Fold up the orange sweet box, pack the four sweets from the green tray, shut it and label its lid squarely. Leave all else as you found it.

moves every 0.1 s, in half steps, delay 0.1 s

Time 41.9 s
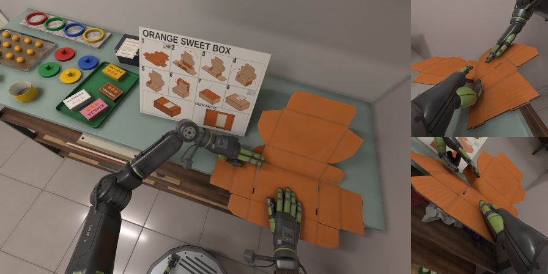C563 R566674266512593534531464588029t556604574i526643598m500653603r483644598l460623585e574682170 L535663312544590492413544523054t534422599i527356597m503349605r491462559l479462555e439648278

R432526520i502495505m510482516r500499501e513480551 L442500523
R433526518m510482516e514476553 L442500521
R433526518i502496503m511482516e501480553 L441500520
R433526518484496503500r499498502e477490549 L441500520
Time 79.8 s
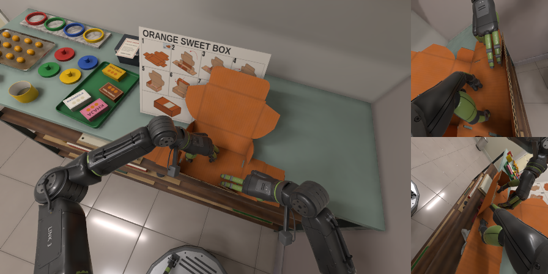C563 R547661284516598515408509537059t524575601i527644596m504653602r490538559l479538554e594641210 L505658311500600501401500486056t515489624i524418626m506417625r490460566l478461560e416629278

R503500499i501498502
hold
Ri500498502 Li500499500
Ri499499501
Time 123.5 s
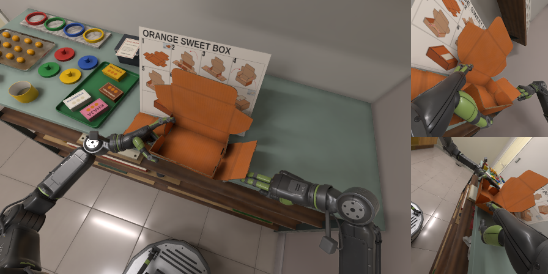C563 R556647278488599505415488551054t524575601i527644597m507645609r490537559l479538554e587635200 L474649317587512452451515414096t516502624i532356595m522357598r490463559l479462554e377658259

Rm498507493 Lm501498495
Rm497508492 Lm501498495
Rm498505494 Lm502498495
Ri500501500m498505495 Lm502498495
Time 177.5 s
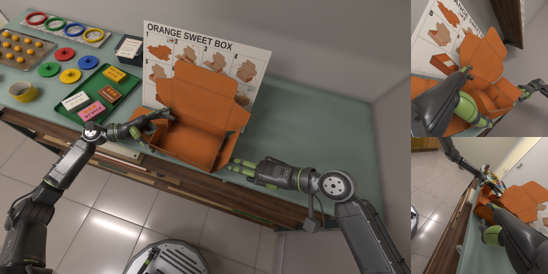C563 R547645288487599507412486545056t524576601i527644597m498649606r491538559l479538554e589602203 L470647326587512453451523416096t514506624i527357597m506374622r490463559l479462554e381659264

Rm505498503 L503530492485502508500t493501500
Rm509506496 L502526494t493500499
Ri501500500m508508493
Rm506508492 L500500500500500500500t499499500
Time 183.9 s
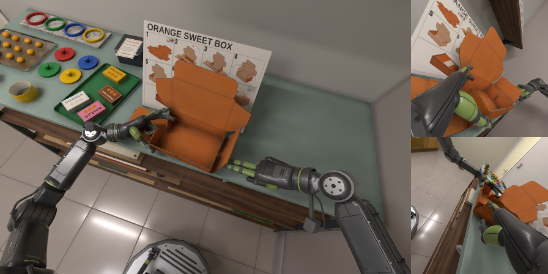C563 R547645287487599506412486545059t524576601i526648591m504652604r491538559l479538554e589602203 L470647326587512453451523416096t511506624i527357597m506376623r490463559l479462554e382660263

L504532495480502508500t504501499
Rm502505493 Lt503503499
Rm499505493 Lt496502500
Ri500499501m496505493 L501526496487500506500t492500500
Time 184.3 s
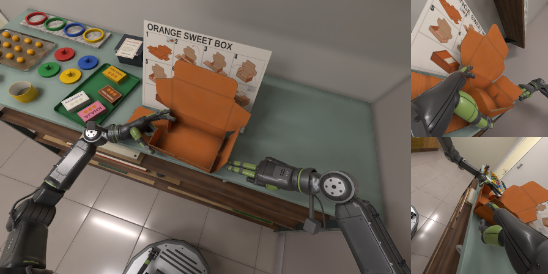C563 R547645287487599507412486545058t524576601i526644596m507654602r491538559l479538554e589602203 L470648326587512452450520416096t516508623i527357597m513373621r490463559l479462554e382659263

Rm494505493 L501526496t492499500
Rm493505493
Rm495505493 L499500502500500500500t498499500
Rm499504493 Lt500498500
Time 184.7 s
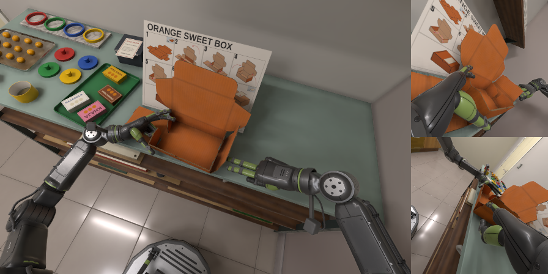C563 R547645287487599507412486545060t524576601i526643597m501658596r491538559l479538554e589602203 L470648326587512452451521416096t507509623i527357597m512373621r490463559l479462554e382660263

Rm504504494 Lt502497501
Rm508504494 Lt505497501
Rm511503494 Lt507498501
Rm510500500 Lt506499501
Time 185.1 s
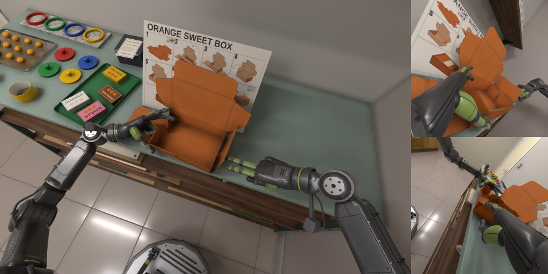C563 R547645288487599506412486545062t524576601i526643597m505662591r491538559l479538554e589602203 L470647326587512453451524416096t510507624i527357597m506376623r490463559l479462554e383660263

Rm505497504 L501516496490500505500t505501500
Rm498496506 L502526494483502507500t504500500
Rm490492511 L503534492482502511500t505498500
Rm487488514 L504532495484502509500t495501500
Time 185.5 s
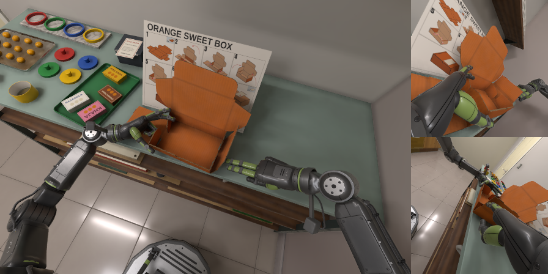C563 R547645287487599507412486545060t524576601i526643597m510658596r491538559l479538554e589602203 L470648326587511452451520415096t516506624i527357597m511374622r490463559l479462554e382660263

R500500500m487487513 Lt491502499
Rm490490508 Lt490501499
Rm497499500 Lt494500499
Rm505507494 L499500502500500500500t499499500
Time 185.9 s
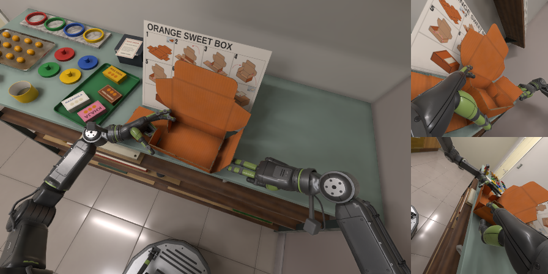C563 R547645287487599507412486545052t524576601i526643597m495643611r491538559l479538554e590602203 L470648326587512452450520416096t508509623i527357597m514373621r490463559l479462554e382660263

Ri501501500m509509492 Lt505499500
Ri501501499m508507493 Lt506498501
Rm511508490 Lt504498501
Ri500499500m511509488 Lt500500501
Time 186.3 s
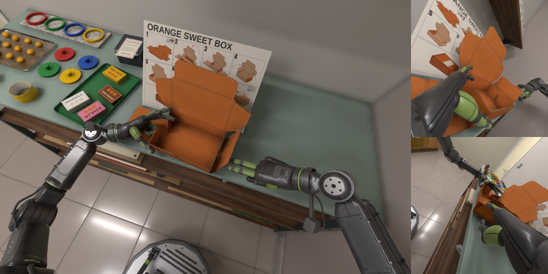C563 R547645287487599506412486545057t524576601i527644596m503652604r491538559l479538554e590602203 L470647326587513453451524416096t512507624i527357597m506376623r490463559l479462554e383660263

Rm509507490 Lt500501500
Rm502503496 L503512497t505503499
Rm493498504 L504522495485500506500t507503499
Rm486494509 L502532494480502508500t501501500
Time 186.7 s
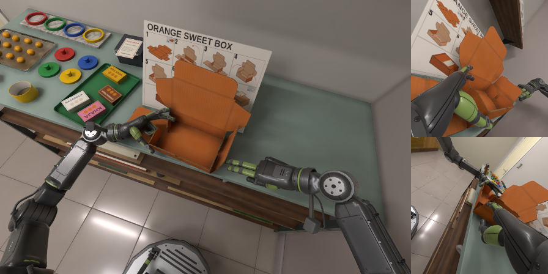C563 R547645287487599506412486545060t524576601i527643597m512659594r491538559l479538554e590602203 L470647326587512453451523416096t515509624i527357597m507376623r490463559l479462554e383660263

Rm486490512 L502532494t493499500
Rm487489511 Lt490497500
Rm494496503 L501526498487500506500t492498500
Rm502503496 L501526498
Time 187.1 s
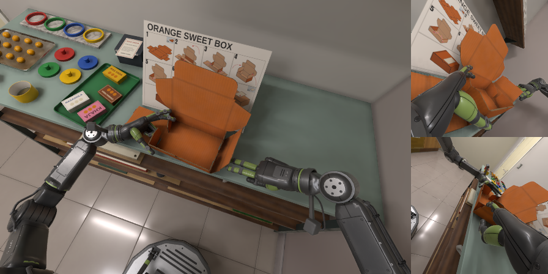C563 R547644287487599507412486545054t524576601i527643597m495647609r491538559l479538554e590602203 L470648326587512452450520416096t509508623i527357597m513373621r490463559l479462554e382660263

Rm513506494
Rm513507492 L499500502500500500500t500499500
Rm514508489 Lt501498501
Rm512508488 Lt503498501
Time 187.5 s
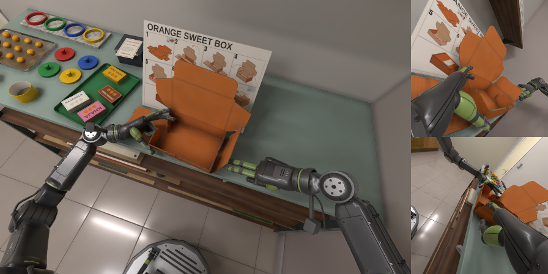C563 R547645287487599506412486545057t524576601i527643597m506652603r491538559l479538554e590602203 L470648326587513453451525416096t506508623i527357597m506376623r490463559l479462554e383661263

Rm507506491 Lt507498501
Rm498500501 Lt509498501
Rm486496507 Lt509498501
L501512496491500503500t504500500
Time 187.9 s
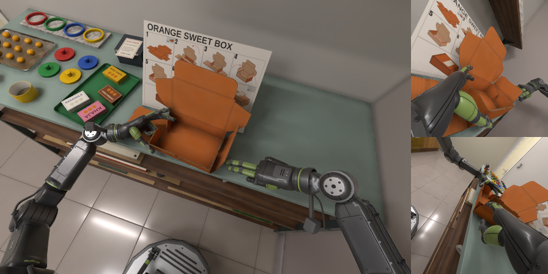C563 R547645287487599506412486545060t524576601i527643597m512657596r491538559l479538554e590602203 L470647326587512453451524416096t514506624i527357597m506376623r490463559l479462554e383661263

Rm486495507 L503522497485502508500t494501500
Rm489493507 L504532495480502510500t491502499
Rm494494506 Lt491501499
Rm504498503 L499496502503500499500
